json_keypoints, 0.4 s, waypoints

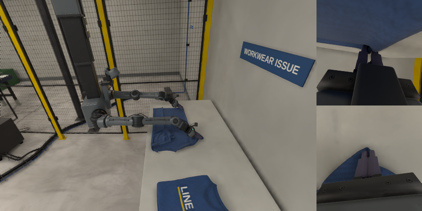R 861 -435 822, 76 -14 -64, -19 -98 -1, 5. L 873 74 821, 75 -15 -64, 20 98 0, 12. Base. Camera 360 -1347 1713, 15 86 -49, 98 -19 -5
{"right": {"points": [770.2, -417.7, 898.6, 863.3, -422.7, 822.0, 858.6, -447.2, 821.9]}, "left": {"points": [782.9, 92.7, 897.9, 876.3, 90.3, 820.8, 869.8, 58.5, 820.8]}, "base": [0.0, 0.0, 0.000]}

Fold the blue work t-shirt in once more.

{"right": {"points": [769.0, -418.8, 896.1, 861.8, -423.9, 819.0, 856.6, -449.5, 818.9]}, "left": {"points": [780.9, 92.1, 896.0, 873.5, 86.8, 818.8, 868.3, 61.0, 818.8]}, "base": [0.0, 0.0, 0.001]}
